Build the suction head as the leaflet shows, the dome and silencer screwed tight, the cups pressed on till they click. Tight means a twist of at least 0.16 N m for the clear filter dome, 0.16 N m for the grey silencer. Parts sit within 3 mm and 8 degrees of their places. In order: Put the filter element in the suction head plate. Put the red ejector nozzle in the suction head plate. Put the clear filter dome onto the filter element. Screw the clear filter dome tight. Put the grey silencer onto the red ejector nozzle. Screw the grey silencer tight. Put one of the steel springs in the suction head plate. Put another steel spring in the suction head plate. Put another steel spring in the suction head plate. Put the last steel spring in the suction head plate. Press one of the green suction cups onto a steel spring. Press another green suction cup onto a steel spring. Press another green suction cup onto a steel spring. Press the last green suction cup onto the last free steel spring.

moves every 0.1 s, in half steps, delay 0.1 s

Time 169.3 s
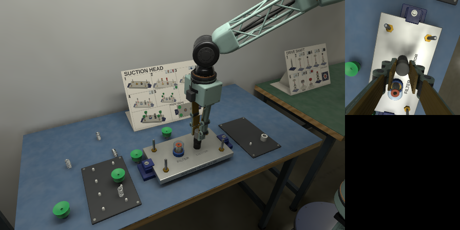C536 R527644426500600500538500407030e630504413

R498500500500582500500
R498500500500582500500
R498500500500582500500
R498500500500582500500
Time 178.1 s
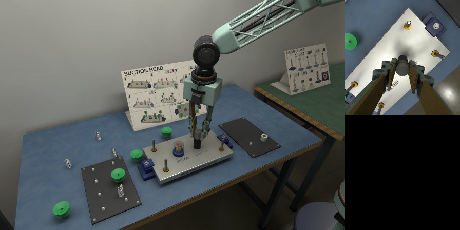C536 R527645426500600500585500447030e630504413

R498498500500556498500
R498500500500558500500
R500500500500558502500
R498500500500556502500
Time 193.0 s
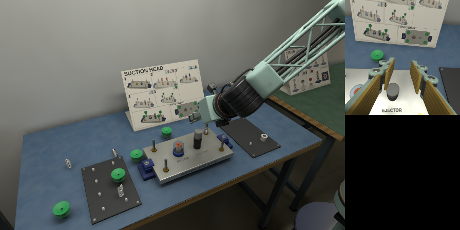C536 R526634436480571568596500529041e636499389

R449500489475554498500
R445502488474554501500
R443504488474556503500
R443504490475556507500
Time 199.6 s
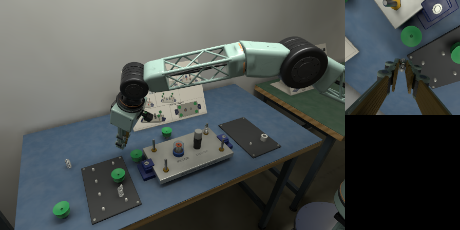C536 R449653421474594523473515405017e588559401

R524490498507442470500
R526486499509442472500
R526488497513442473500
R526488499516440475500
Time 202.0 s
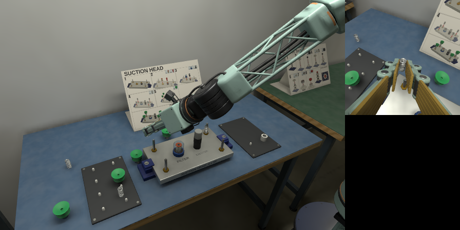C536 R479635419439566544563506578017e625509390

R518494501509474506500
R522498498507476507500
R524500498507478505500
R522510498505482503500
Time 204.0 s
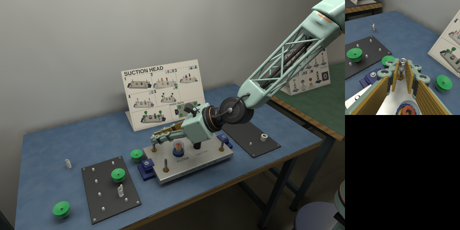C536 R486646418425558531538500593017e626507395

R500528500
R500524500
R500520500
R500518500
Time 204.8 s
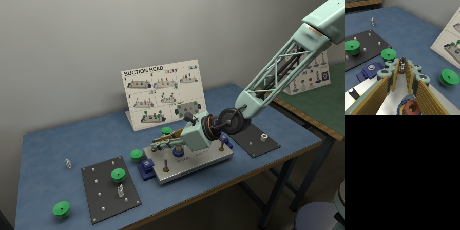C536 R486654418425558531538500593017e622511395

hold
R500500500
hold
hold
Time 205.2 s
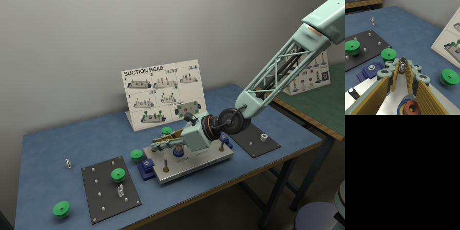C536 R486654418425558531538500592017e622511395

hold
R500500500500500502517
R500500500500500500500
hold
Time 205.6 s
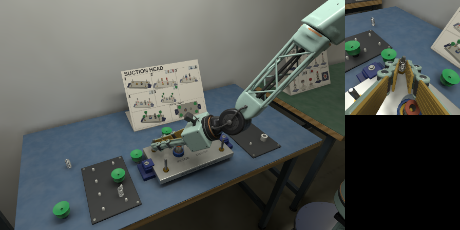C536 R486654418424557531538501593017e622511395

hold
hold
hold
hold
R506484497
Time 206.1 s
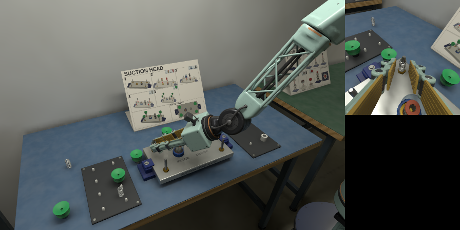C536 R486654418424558530538501593034e622511395

R511464496500500500508
R508434488
R493420483
R455432478
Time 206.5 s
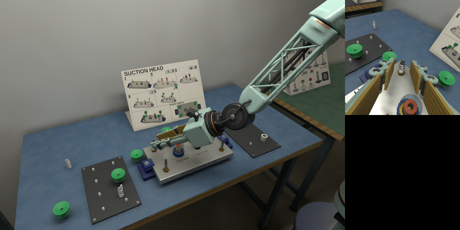C536 R488647417424557530538501593042e627507395

R416462477502502502500
R390496478
R386508476503500506500
R387516480501498508500
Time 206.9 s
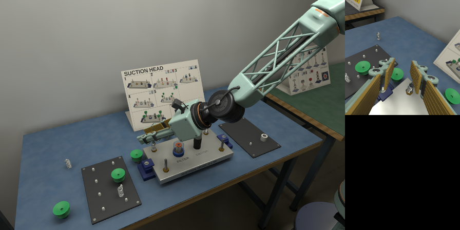C536 R473637412425558532539500592042e624509392

R387524480501498508500
R385524485502498510500
R385524483504498509500
R385524485504498509500
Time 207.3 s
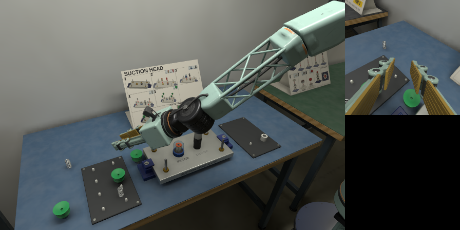C536 R446643408424556532539500592042e606530389

R385524483502498510500
R386528487502498510500
R386528487504498509500
R391532492504498509500
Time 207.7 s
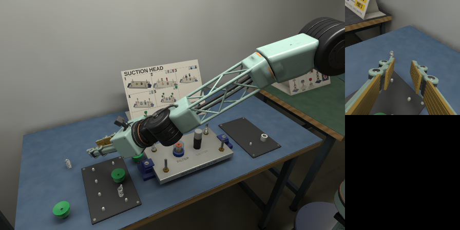C536 R423648404423554533539500592042e592553386

R398540497
R419540503502498510500
R444536506
R469522508
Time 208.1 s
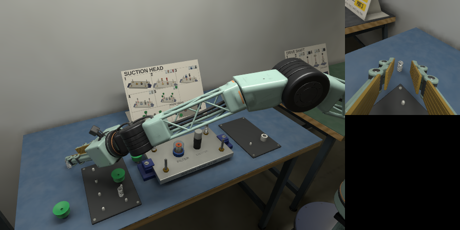C536 R407655403422554533539500592042e584572386

R485512507
hold
hold
R498502500500500502500
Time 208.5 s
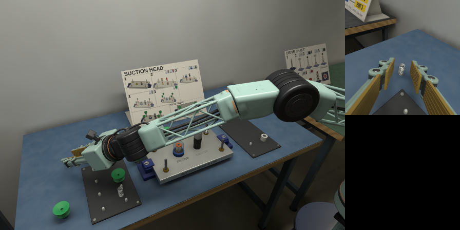C536 R403658404420551533538500592042e582578386

hold
R498504502
R491516506
R481528510
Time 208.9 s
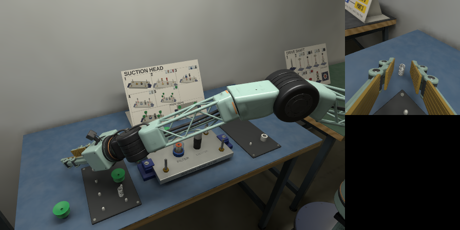C536 R403658404420550533538500592042e582579386

R476538511
R474536511
R477532508
R483522507
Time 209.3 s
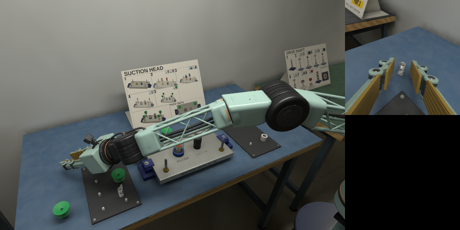C536 R399665406420551533538500592042e579589387

hold
R498502500
hold
R498500498500500500467
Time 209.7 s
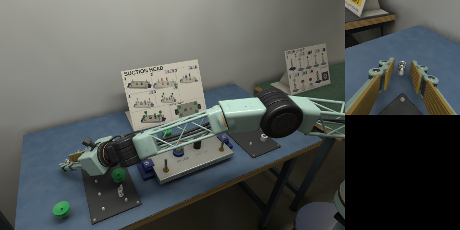C536 R397668407420550533538500592042e578595388

hold
hold
hold
hold
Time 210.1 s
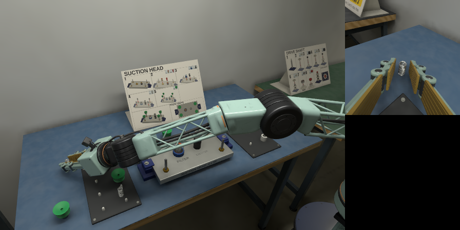C536 R396668407420550533538500592029e578595388

hold
hold
hold
R502478500
R508456501
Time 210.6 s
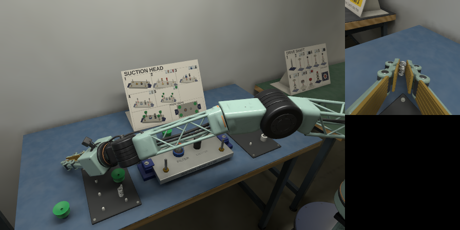C536 R396668407420550533538500592016e578595388

R530442496500500500500
R551448492
R572452491
R586460490
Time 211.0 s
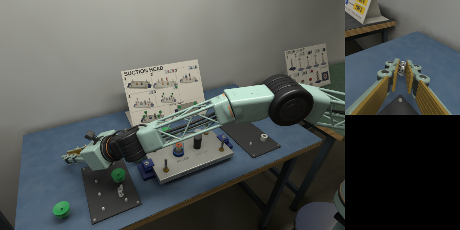C536 R401658406418548533537501593016e582579387

R596466490
R604470491
R610472492
R614472489
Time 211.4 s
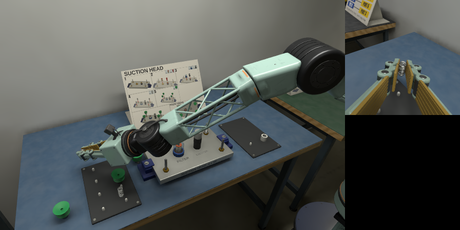C536 R420650403418547532536501593016e592553386

R612472489
R612472489
R612472489
R610472490
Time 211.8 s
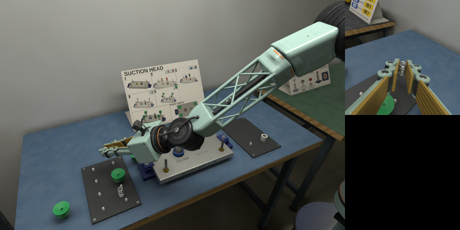C536 R443644399418548531536501593016e606531384

R610474490
R610472490
R608472488
R608474490
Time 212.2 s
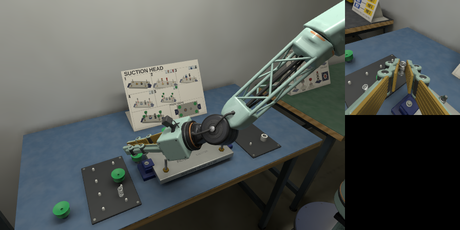C536 R466637396418548531536501593016e620515382

R608480488
R604494489
R590514491
R552532496
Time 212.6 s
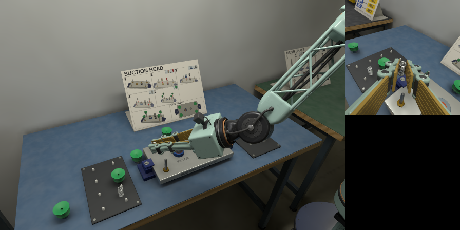C536 R489633393418549531537501593016e633502381

R520538498
R502530502
hold
hold
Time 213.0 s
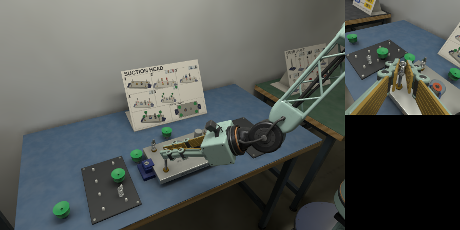C536 R496639392419549533538500593016e633502379

R498500500
hold
hold
R500504500
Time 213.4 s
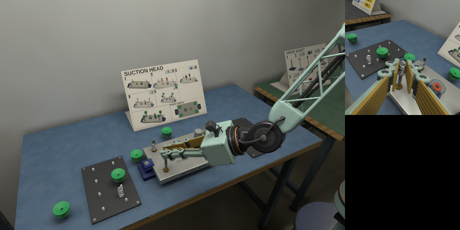C536 R496639392420550533538500592016e633502379

R498508500500500498500
R498510500
R500510500
R502516500
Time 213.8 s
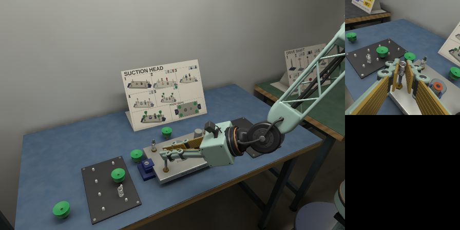C536 R496641392420551533538500592016e632503379

R500524500
R498530500
R500530500
R500530500
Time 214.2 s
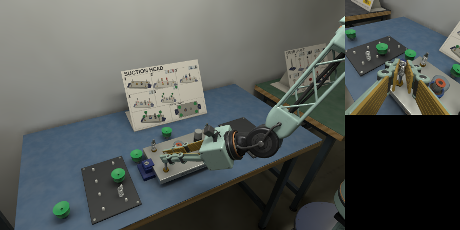C536 R496646392420551533538500592016e629506378

R500532500
R500530500
R500524500
R500518500
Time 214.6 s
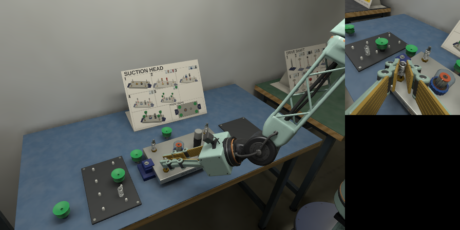C536 R496652392420550533538500592016e625510377

R500514500
R500508500
hold
hold
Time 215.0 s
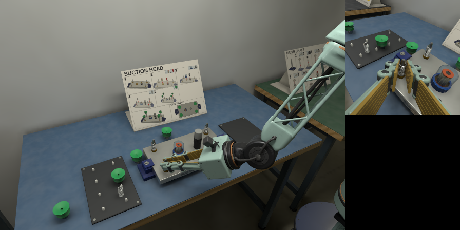C536 R496655392420550533538500592016e624511377

R500500500500500500518
hold
hold
hold
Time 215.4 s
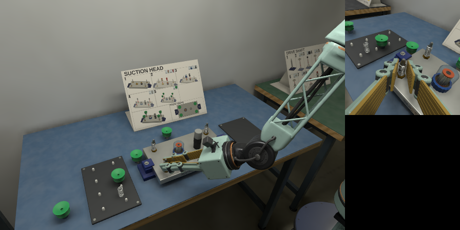C536 R496655392420550533538500592028e624511377

hold
R506488497
R511468496500500500508
R514442487
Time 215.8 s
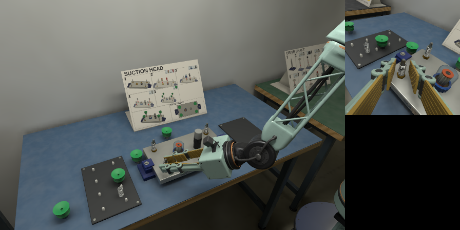C536 R497653392420550533538500593037e624511377

R510426478500502498500
R485432462500508498500
R449458444500512498500
R419494434500514498500
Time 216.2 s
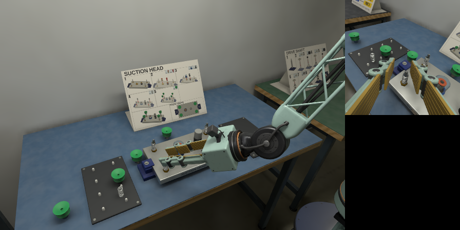C536 R494639384422551536542500591042e632504373

R411512437500516500500
R410526441500516500500
R410536443500514500500
R414546453500512502500
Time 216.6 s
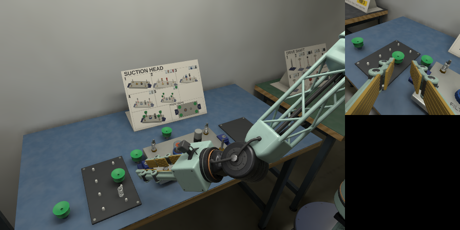C536 R477643373428554544551500586042e623515364

R422556464501508504500
R439556481501504504500
R464548494
R482530503
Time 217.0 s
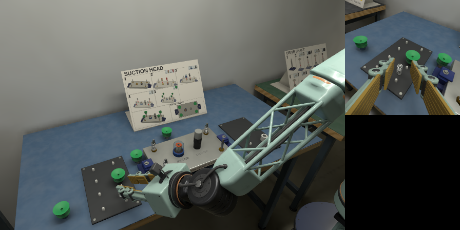C536 R463653367432554549558499582042e610534356

hold
R498504502
hold
hold
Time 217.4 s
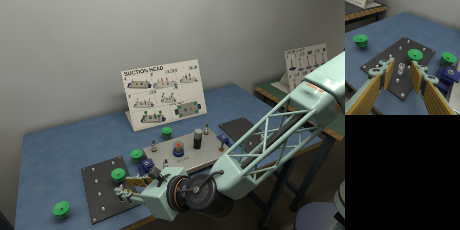C536 R462656367430553548557500582042e608537356

hold
R493512505
R486524511
R478536514
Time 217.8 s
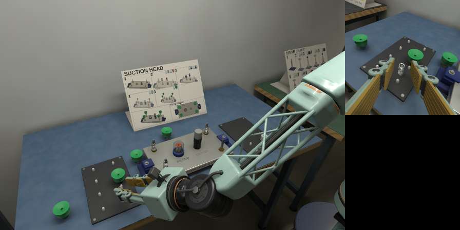C536 R461658368430553548556500583042e607538356

R478534514500500502500
R482532512
R487526508
R493510503
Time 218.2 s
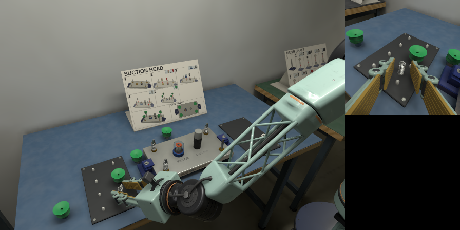C536 R457665371430553548557500582042e603544357

hold
hold
R500500502500500500466
hold
R500500500
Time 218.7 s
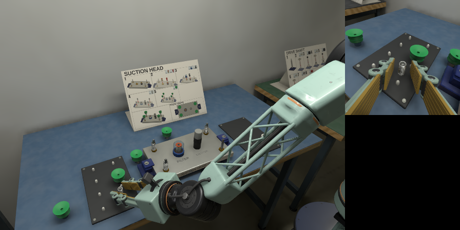C536 R456666371430552548557500582042e602546358

hold
hold
hold
hold
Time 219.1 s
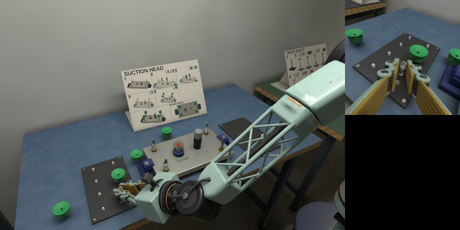C536 R456666371430553548557500582017e602546358

hold
R500480500
R502456502
R518430507
R534418516
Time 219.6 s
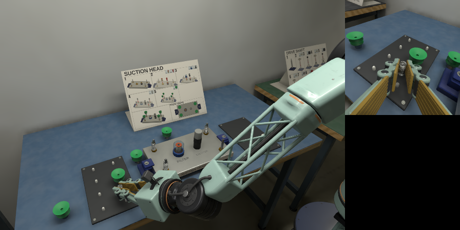C536 R456662371430552548557500582017e603543358

R556422528
R570434538500500498500
R583450544500500498500
R590458546
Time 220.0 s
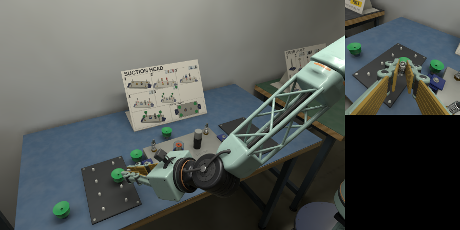C536 R469644377428552547555501584017e617522365

R592468548501502496500
R592474548501502496500
R592480548
R595482550502502498500
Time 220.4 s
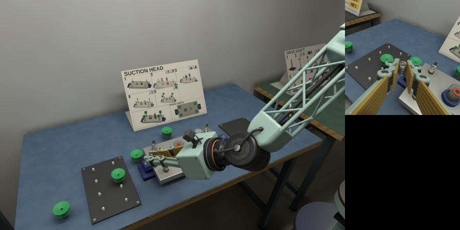C536 R486638385427552545553501585017e627510369

R595482550
R595482550499500496500
R597482549
R597482551501502496500
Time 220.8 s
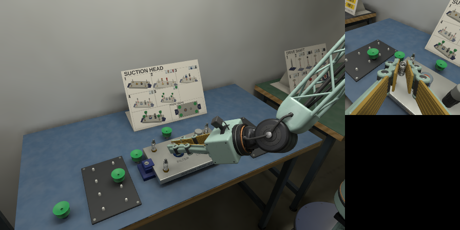C536 R508633396426552544552501586017e643495378

R595482550502502498500
R595484550
R595484550502502498500
R597486551501500496500
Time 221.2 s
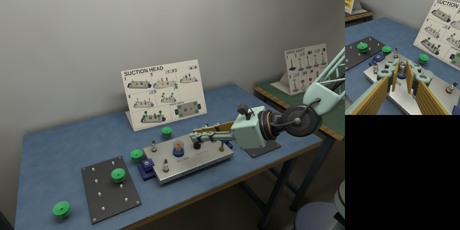C536 R528629406426551543551501586017e656486384

R595494552
R595506550
R581530542
R563548533
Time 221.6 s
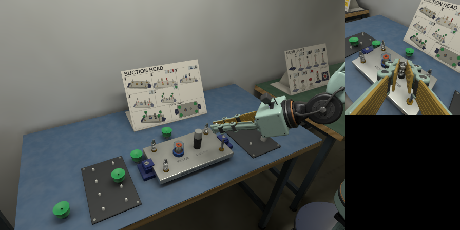C536 R548629416426552542550501587017e665480390

R534556520
R514546510
R502528502
hold
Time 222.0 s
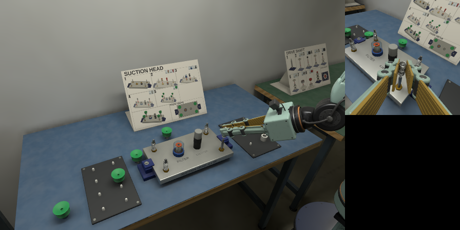C536 R555639420426552543551500586016e658484389

hold
hold
R500504500
R500508500
